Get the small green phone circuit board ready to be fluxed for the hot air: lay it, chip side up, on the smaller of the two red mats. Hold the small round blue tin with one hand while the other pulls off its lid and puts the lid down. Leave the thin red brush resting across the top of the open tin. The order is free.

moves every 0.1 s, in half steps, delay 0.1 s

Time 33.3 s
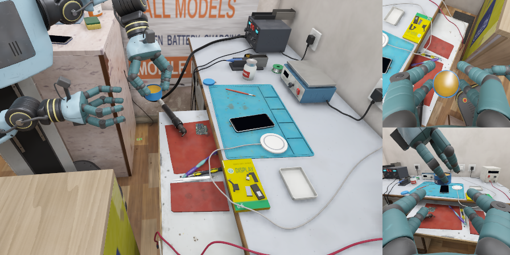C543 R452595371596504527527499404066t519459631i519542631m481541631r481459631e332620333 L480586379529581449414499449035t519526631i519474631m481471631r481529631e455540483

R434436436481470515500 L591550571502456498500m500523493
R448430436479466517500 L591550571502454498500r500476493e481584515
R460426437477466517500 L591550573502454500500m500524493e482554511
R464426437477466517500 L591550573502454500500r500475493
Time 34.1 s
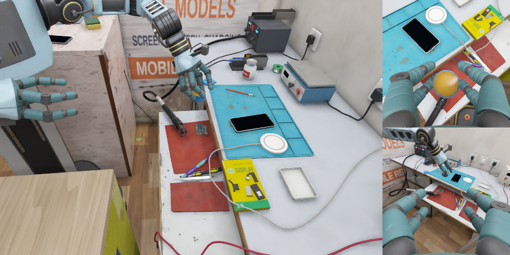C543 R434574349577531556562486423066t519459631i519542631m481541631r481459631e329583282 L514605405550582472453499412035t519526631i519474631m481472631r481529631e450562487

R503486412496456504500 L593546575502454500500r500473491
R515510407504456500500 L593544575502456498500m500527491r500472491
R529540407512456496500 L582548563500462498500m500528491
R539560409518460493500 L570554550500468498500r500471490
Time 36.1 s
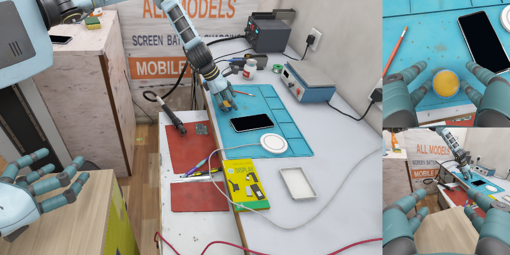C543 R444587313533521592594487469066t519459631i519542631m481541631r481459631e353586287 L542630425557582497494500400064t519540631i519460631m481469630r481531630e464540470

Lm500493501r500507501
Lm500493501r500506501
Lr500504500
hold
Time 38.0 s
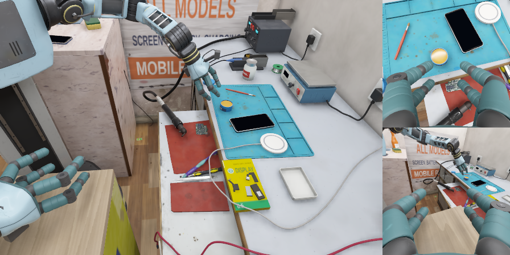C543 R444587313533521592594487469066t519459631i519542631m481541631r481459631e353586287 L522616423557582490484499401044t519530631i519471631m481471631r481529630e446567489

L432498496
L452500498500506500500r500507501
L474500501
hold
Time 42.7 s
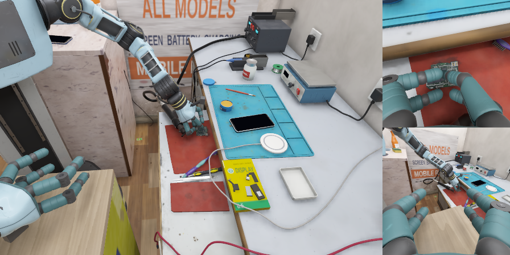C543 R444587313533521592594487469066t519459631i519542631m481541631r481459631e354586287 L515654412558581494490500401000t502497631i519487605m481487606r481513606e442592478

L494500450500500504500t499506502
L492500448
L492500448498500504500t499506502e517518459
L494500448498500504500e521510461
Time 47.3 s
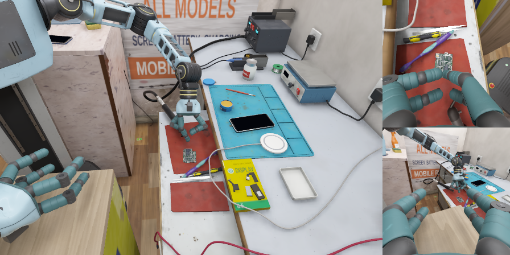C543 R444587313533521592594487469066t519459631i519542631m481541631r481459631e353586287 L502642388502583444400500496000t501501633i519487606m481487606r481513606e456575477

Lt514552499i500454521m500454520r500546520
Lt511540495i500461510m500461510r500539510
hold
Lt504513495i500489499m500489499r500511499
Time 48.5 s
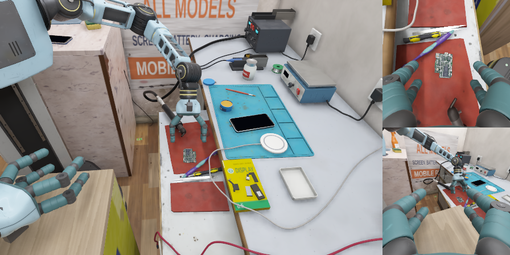C543 R444587313533521592594487469066t519459631i519542631m481541631r481459631e353586287 L502642388502583444400500496087t519551631i519448631m481449631r481551631e456575477

Lt500484484i500513487m500515485r500485485
Lt500495491i500514484m500509489r500489487
Lt499495493i500505492m500505492r500495492
Lt499497496i500505494m500505494r500496495
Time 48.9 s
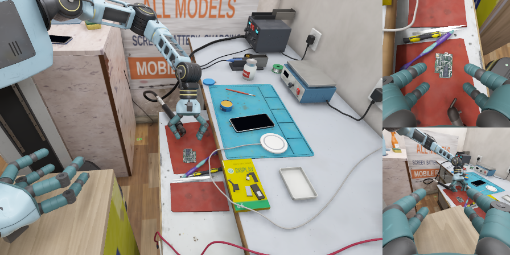C543 R444587313533521592594487469066t519459631i519542631m481541631r481459631e353586287 L502642388502583444400500496054t519534618i519464620m481465620r481535620e456575477

Lt500496498i500503500m500504499r500497499
Lt501491497i500513497m500513496r500487496
Lt500499499i500502498m500501498r500499498
Lr500501499
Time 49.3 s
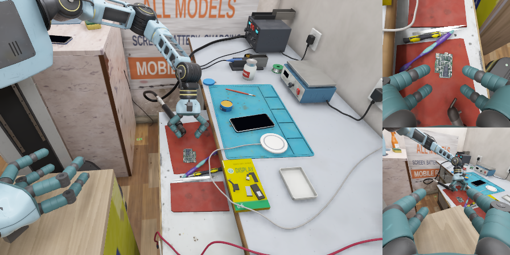C543 R444587313533521592594487469066t519459631i519542631m481541631r481459631e353586287 L502642388502583444400500496042t518529615i519471616m481471616r481529616e456575477

Lm500496500
hold
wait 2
L498502498
L500506496
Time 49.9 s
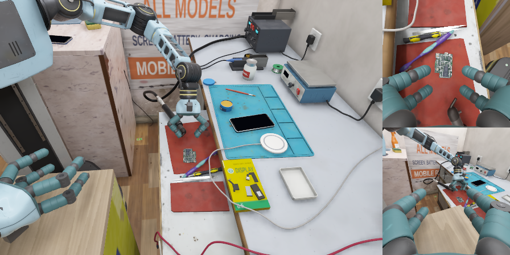C543 R444587313533521592594487469066t519459631i519542631m481541631r481459631e353586287 L502642388502583444400500496044t518530614i519470614m481470614r481530614e456575477

L502508492
L502510490
L502510490
L502510490
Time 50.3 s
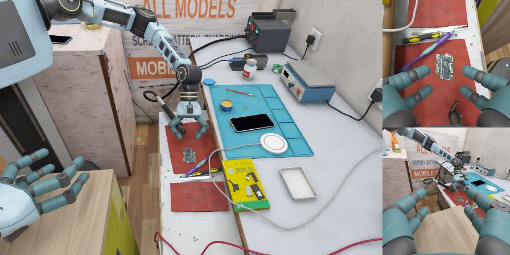C543 R444587313533521592594487469066t519459631i519542631m481541631r481459631e353586287 L503644387502583444400500496044t518530614i519470614m481470614r481530614e456577476

L502508492
L502508490
L502510490
L504510490
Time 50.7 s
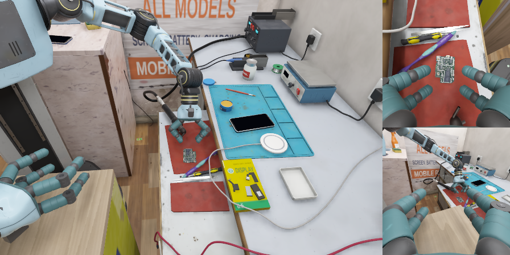C543 R444587313533521592594487469066t519459631i519542631m481541631r481459631e353586287 L504646385502583444400500496044t518530614i519470614m481470614r481530614e456579474

L502510492
L502510490
hold
L500502496
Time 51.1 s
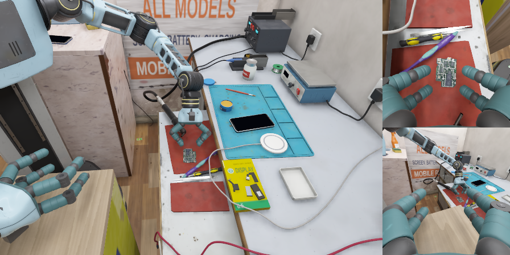C543 R444587313533521592594487469066t519459631i519542631m481541631r481459631e353586287 L505648383502583444400500496044t518530614i519470614m481470614r481530614e456581471

hold
hold
L498500498
L496508490500502500500
L495518480500504500500
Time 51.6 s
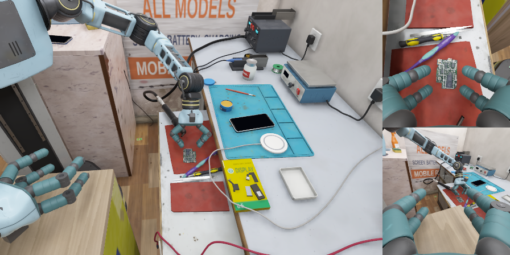C543 R444587313533521592594487469066t519459631i519542631m481541631r481459631e353586287 L505649383502583444400500496044t518530614i519470614m481470614r481530614e457582471

L497526476
L497528476
L497526484
L498520492500500498500t500496496i500504496m500504496r500496496
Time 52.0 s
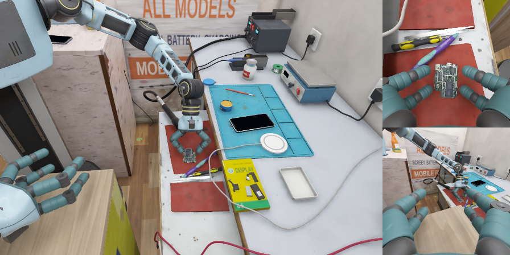C543 R444587313533521592594487469066t519459631i519542631m481541631r481459631e353586287 L504653379501583444400499498044t518530614i519470614m481470614r481530614e457586467

L498514496t500491495i500509495m500509495r500491495
L498510496t500491496i500509496
L498510496t500498499i500503499m500504499r500497499
Lt500491494i500514491m500514491r500486491
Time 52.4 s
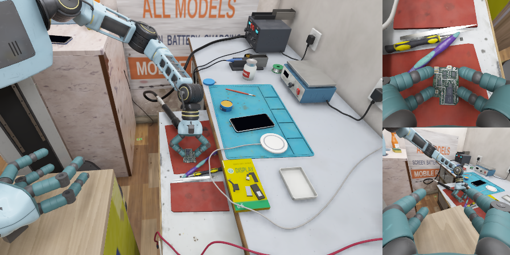C543 R444587313533521592594487469066t519459631i519542631m481541631r481459631e353586287 L504656378501583444400500498029t519522610i519477610m481476610r481524610e457587465

Lt500487490i500520484m500521484r500479484
Lt500489492i500517487m500521485r500479485
Lt500504503i500492506m500504500r500496500
Lt500507503r500495499
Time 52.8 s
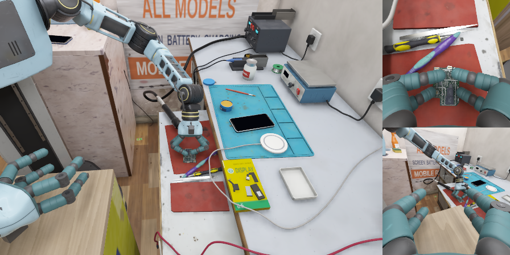C543 R444587313533521592594487469066t519459631i519542631m481541631r481459631e354586287 L505656377502583444400500498004t519513606i519493601m481476610r481524609e457588464

Lm500505499
Lm500506499r500494499
Lm500507499r500493499
Lr500492498
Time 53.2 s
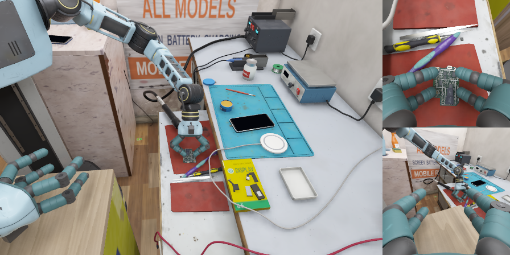C543 R444587313533521592594487469066t519459631i519542631m481541631r481459631e354586287 L505656377502583444400500497023t519520609i519481609m481476610r481524610e457587464

Lm500508498r500491498
hold
L496502498m500509497r500490497
L498494498m500510497r500489497
L498482498m500511496
L498470498r500488496
L496458500m500512494r500488494
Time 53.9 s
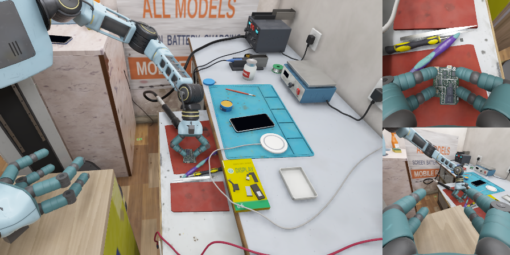C543 R444587313533521592594487469066t519459631i519542631m481541631r481459631e354586287 L505655377501583444400500498023t519520609i519480609m481476611r481523612e457587465

L494454500r500487493
L494458500m500513493
L492466500m500514492r500486492
L492478500r500486491
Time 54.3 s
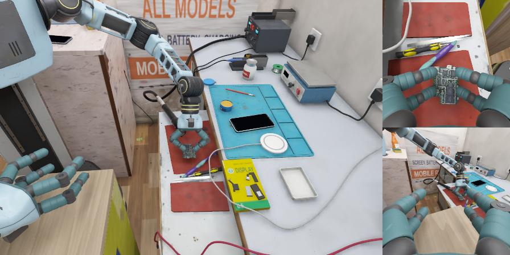C543 R444587313533521592594487469066t519459631i519542631m481541631r481459631e353586287 L504648377502583444400500497023t519520609i519480609m481476612r481523612e458584467

Lm500515491r500485490
Lm500515490r500485489
Lm500516490
Lm500516489r500484488
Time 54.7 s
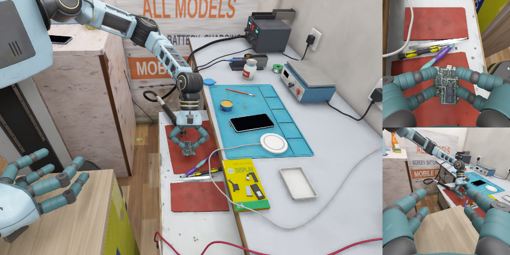C543 R444587313533521592594487469066t519459631i519542631m481541631r481459631e353586287 L503645377501583444400500498023t519520609i519480609m481476612r481523612e458582468

Lm500517488r500484488
Lr500483488
Lm500518487r500483487
L500494490500498500500r500482487
L501488474500492500500m500518486r500482486
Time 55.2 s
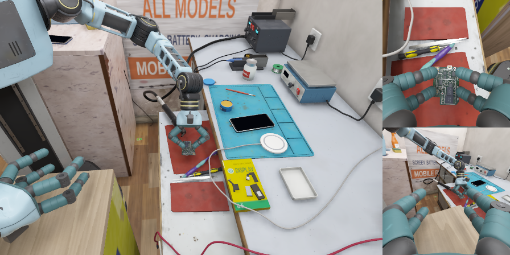C543 R444587313533521592594487469066t519459631i519542631m481541631r481459631e353586287 L503645377501583444400500498023t519520609i519480609m481476611r481524611e458583468

L504478452500486500500m500519485r500481486
L506470434500478500500
L507470424500470500500m500520484r500481485
L507476422500464498500r500480485
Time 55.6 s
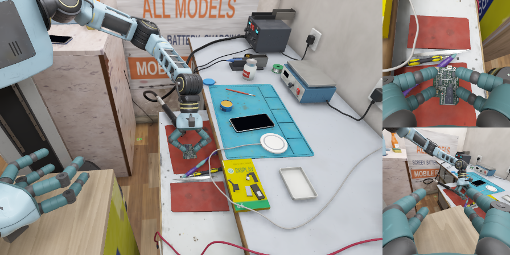C543 R444587313533521592594487469066t519459631i519542631m481541631r481459631e353586287 L504642370505583444401500490023t519520609i519480609m481476611r481523610e459584464

L508486430500460498500m500521483r500480484
L508492440500458498500r500479484
L508500450500458500500m500522482r500479483
L508504454500458500500r500478483
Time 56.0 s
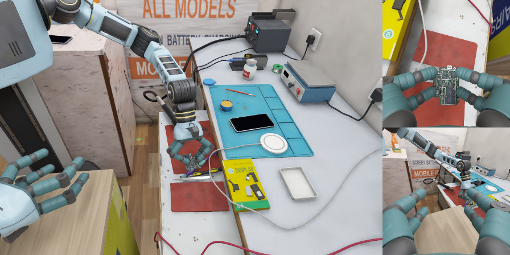C543 R444587313533521592594487469066t519459631i519542631m481541631r481459631e353586287 L506639356519583448406500466023t519520609i519480609m481476610r481524610e461588454

L506506456500458498500r500478482
L507508458500458498500m500523481r500477482
L505512460500458498500r500477481
L507516462500458498500m500524480
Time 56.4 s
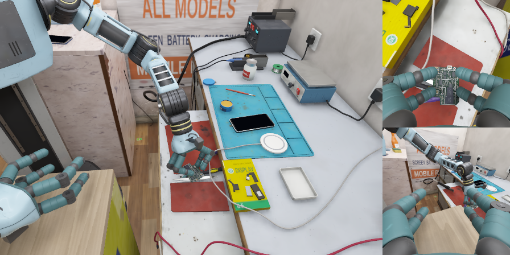C543 R444587313533521592594487469066t519459631i519542631m481541631r481459631e353586287 L509640348532583455418500443023t519520609i519480609m481476611r481524610e461592444

L505524464500460498500r500476480
L503536468500466500500
L501546478500476500500m500525480
L502554490m500525479r500475479
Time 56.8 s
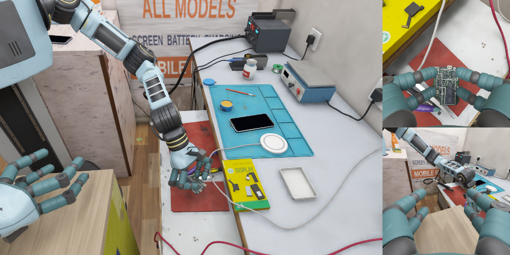C543 R444587313533521592594487469066t519459631i519542631m481541631r481459631e353586287 L510645341542583464435500424023t519520609i519480609m481476611r481524610e458595433

L498550498
L498538502t500503500i500497500m500523480r500477480
L498522504t500513507i500486507m500519492r500481492
Lt500516510i500482511m500515501r500485501
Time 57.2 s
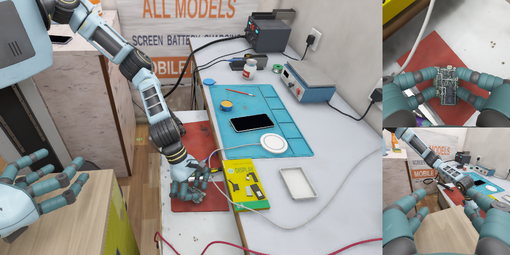C543 R444587313533521592594487469066t519459631i519542631m481541631r481459631e353586287 L511654340544583466439500421024t519521609i519480609m481476611r481524610e456597428

L498502502t500514509m500513503r500487503
Lm500510504r500490504
Lt500503502m500507503r500493503
Lm500504503r500497503
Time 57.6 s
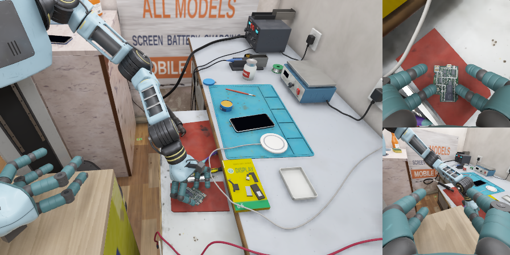C543 R443587313533521592594487469066t519459631i519542631m481541631r481459631e353586287 L510654340544583466439500421058t519537619i519463620m481477617r481522617e456597428

Lm500502502r500500502
Lm500499502r500503503
Lm500496502r500507503
Lm500493503r500510503
Lm500490503r500513503
L504512500498498498500m500487503r500516503
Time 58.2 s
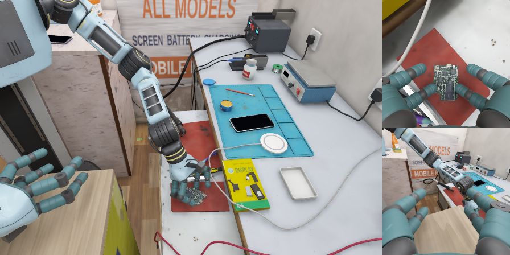C543 R443587313533521592594487469066t519459631i519542631m481541631r481459631e354586288 L510653340544584467439500421060t519538620i519462620m481477619r481523619e456597428

Lm500484503r500519503
L500510502m500482503r500520503
L498508504m500480502r500520502e492508502
L498506506m500480502r500520502
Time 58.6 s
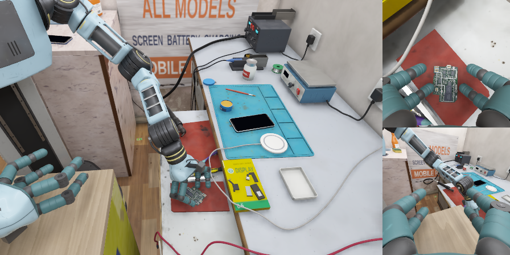C543 R443587313533520592594487469066t519459631i519542631m481541631r481459631e354586287 L510653340544583466439500421060t519538620i519462620m481470619r481532619e456597428

L496504506m500482501r500517501
L494500506m500486501
hold
Lm500492500
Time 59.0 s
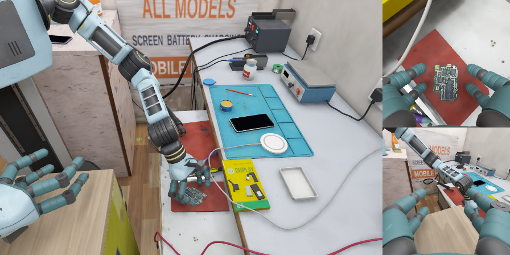C543 R444587313533521592594487469066t519459631i519542631m481541631r481459631e353586287 L510653340544583466439500421060t519538620i519462620m481458621r481542621e456598429

Lm500494499r500507499
L498502504m500496499r500506499
Lm500497498r500505499
Lm500498498r500504499
L496490504m500499498r500503499
L496472506t500497498i500503497m500504497r500498497
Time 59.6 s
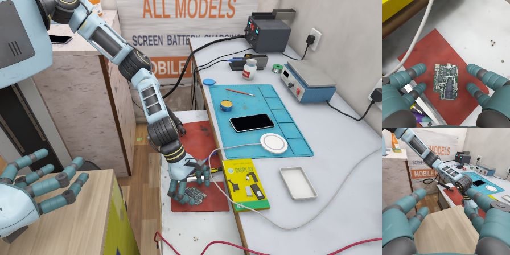C543 R444587313533520592594487469066t519459631i519542631m481541631r481459631e353586287 L510653341544583466439500420060t519538620i519462620m481458621r481543622e456598430

L494444508t500487490i500512490m500515489r500484489
L490420514t500488490i500512490r500484489
L491406534500496502500t500490492i500510492m500511491r500488491
L492402556500492502500t500491497i500508496m500509496r500491495
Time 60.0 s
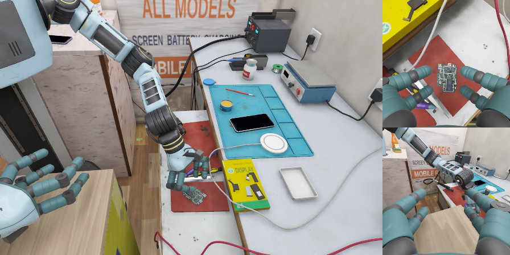C543 R444587313533520592594487469066t519459631i519542631m481541631r481459631e353586287 L508642343545583466439500421037t519526611i519473612m481472612r481528613e457596433

L495404576496482506500t500492499i500509498m500510498r500490498
L499412590490468510500i500505500m500504500e506484564
L511426600483448519500t500497500i500505500m500505500
L526444609473432523500t500497499i500504498m500504498r500497498
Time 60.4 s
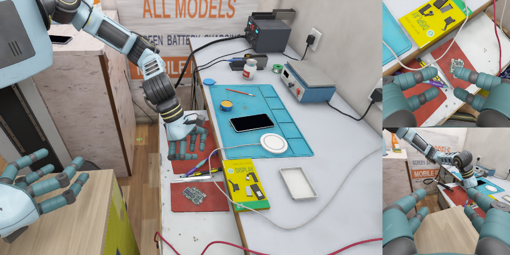C543 R444587313533520592594487469066t519459631i519542631m481541631r481459631e353586287 L508626356546583469451494413021t519518609i519481609m481480609r481519610e460592444

L540462615465418527500t500499500i500502500m500502500r500499500
L550478616459408529500i500501500m500501500r500499500
L558492614455402530500e476506551
L564502612453400530500e473512541
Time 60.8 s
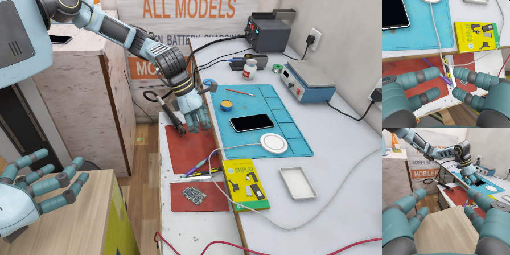C543 R444587313533521592594487469066t519459631i519542631m481541631r481459631e353586287 L516619377546585473503468405017t519516609i519483609m481483609r481517609e458591457

L566508612453400530500e473514531
L566508612453400528500e475514523
L566508612453400526500e478516513
L566510612453398526500e482518503
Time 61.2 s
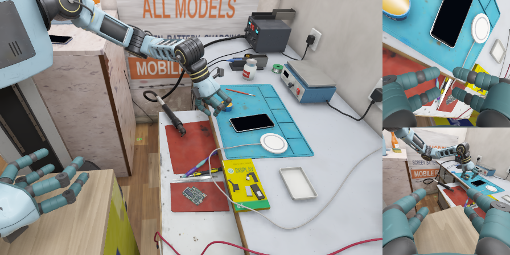C543 R444587313533521592594487469066t519459631i519542631m481541631r481459631e353586287 L528620397546586476561450439017t519516609i519483609m481483609r481517609e453593464

L566510612453398526500e488516492
L566510612455398524500e496512486
L564510612455398524500e503508480
L566510612455398522500
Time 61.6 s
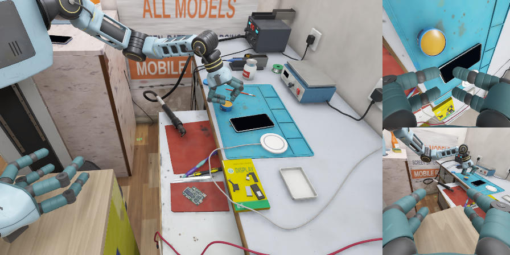C543 R444587313533521592594487469066t519459631i519542631m481541631r481459631e353586287 L540622417546586479589454503017t519516609i519483609m481483609r481517609e450596464

L566510610453398522500
L564512610453398520500e528478487
L560510604455404518500e532468493
L555508596461410517500e536454501
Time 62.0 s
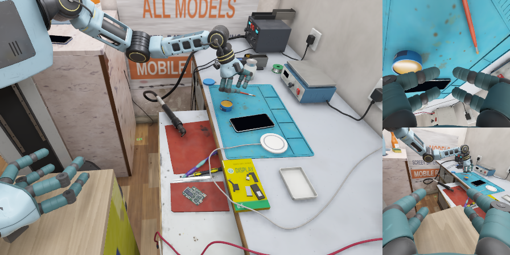C543 R444587313533521592594487469066t519459631i519542631m481541631r481459631e353586287 L553624437546587482571477567017t519516609i519484609m481483609r481517609e453594460

L545504578466424513500
L532504559474440509500
L517502535484462505500
hold
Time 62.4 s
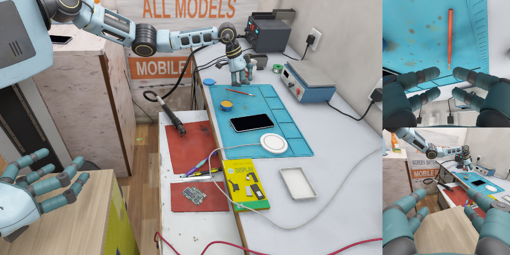C543 R444587313533521592594487469066t519459631i519542631m481541631r481459631e353586287 L561626450546587484536498593017t519516609i519484609m481483609r481517609e459587460

L500498506
hold
hold
L498510498
L498524498500502500500
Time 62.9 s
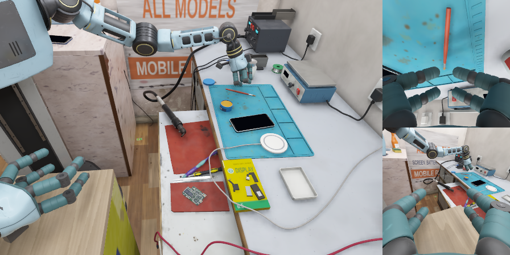C543 R444587313533521592594487469066t519459631i519542631m481541631r481459631e353586287 L562626451546587485531500595017t519516609i519484609m481483609r481517609e460586460

L500540498
L500548498500502500500
L498544496500502500500
L496532498
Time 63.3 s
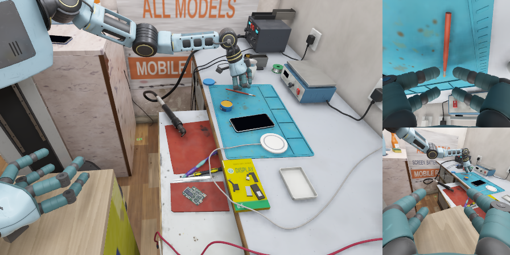C543 R444587313533521592594487469066t519459631i519542631m481541631r481459631e353586287 L562632451546587484532500595017t519516609i519484609m481483609r481517609e460587458

L496516500
hold
hold
Lt500495500i500505500m500505500r500495500
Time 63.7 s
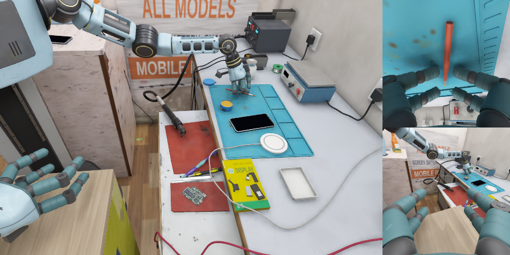C543 R444587313533521592594487469066t519459631i519542631m481541631r481459631e353586287 L562636451546587484533500594016t519516609i519484609m481483609r481517609e460587457

L496502500
Lt500495500m500505500r500495500
Lt500495500i500505500m500505500r500495500
Lt500495500m500505500r500495500
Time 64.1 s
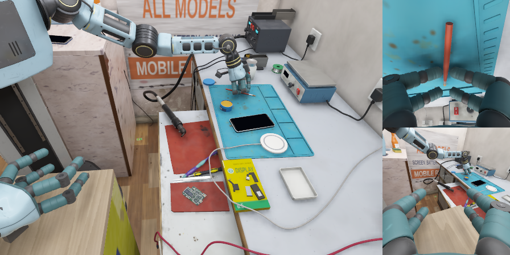C543 R444587313533521592594487469066t519459631i519542631m481541631r481459631e353586287 L562637451546588484533500594008t519512609i519487609m481488609r481512609e460587457

Lt500496501i500504501m500505500r500495500
Lt500496501i500504501m500505500r500495500
Lt500501501i500504501m500504500
Lt500499499i500501499m500501499r500499499
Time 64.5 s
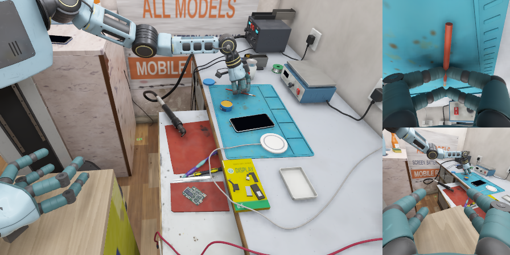C543 R444587313533521592594487469066t519459631i519542631m481541631r481459631e353586287 L562636451546588484533500594000t519507609i519491609m481493609r481507609e460587457

Lt500498498i500503497m500503497r500497497
Lm500503496r500497496
Lt500497499i500503498m500504497r500496497
hold
